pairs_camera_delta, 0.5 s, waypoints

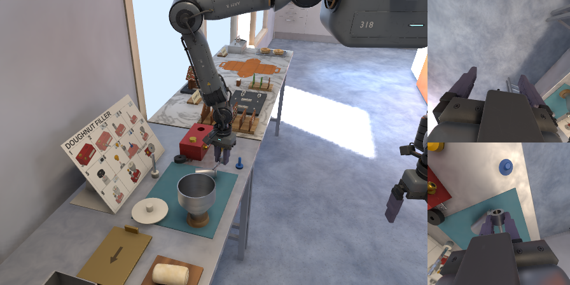R 33 67 1261, 0 84 54, 87 27 -42, 26. L 474 175 758, 0 84 54, -100 -3 4, 94. Base. Camera 827, 0 -84 -54

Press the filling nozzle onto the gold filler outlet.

R: position x=-13 y=-31 z=+44 rotation rx=+0.3 ry=-42.9 rz=-27.9 grip=-11 | base forward=+0 left=+0 turn_left=+0.0
